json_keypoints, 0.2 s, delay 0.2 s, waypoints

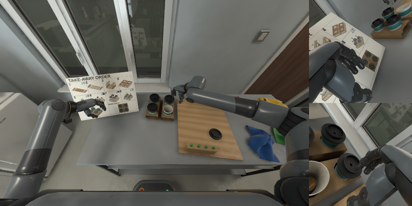R 634 -159 129, 2 -1 -100, 90 44 1, 61, tips 17 8 123, 27 85 125, 6 85 125, -13 40 66. L 507 342 134, 13 -21 -97, -77 60 -23, 44, tips 17 -17 124, 26 -77 124, 6 -77 124, -15 -77 121. Base. Head 0 49. Camera 128 0 653, 66 0 -75, 0 -100 0
{"right": {"points": [632.0, -157.9, 249.2, 597.6, -176.8, 128.9, 670.1, -141.4, 129.6], "thumb": [16.7, 8.3, 123.4], "index": [27.1, 85.4, 124.8], "middle": [5.6, 85.4, 124.5], "ring": [-13.1, 40.2, 66.4]}, "left": {"points": [491.9, 366.9, 250.4, 483.0, 360.6, 126.7, 531.9, 322.6, 141.6], "thumb": [16.7, -17.0, 123.6], "index": [26.3, -77.2, 124.3], "middle": [5.6, -77.1, 124.4], "ring": [-15.3, -77.2, 121.4]}, "base": [0.0, 0.0, 0.000], "head": [0.001, 0.849]}

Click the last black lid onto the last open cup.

{"right": {"points": [538.2, -269.1, 222.7, 500.7, -284.7, 102.8, 575.9, -255.2, 102.7], "thumb": [17.4, 7.6, 123.4], "index": [27.5, 85.5, 124.8], "middle": [5.6, 85.6, 124.5], "ring": [-13.3, 40.2, 66.2]}, "left": {"points": [491.4, 367.0, 250.1, 482.5, 360.3, 126.4, 531.4, 322.3, 141.3], "thumb": [16.7, -17.2, 123.6], "index": [26.6, -76.6, 124.3], "middle": [5.6, -76.6, 124.4], "ring": [-15.5, -76.8, 121.3]}, "base": [0.0, -0.1, 0.000], "head": [-0.001, 0.850]}
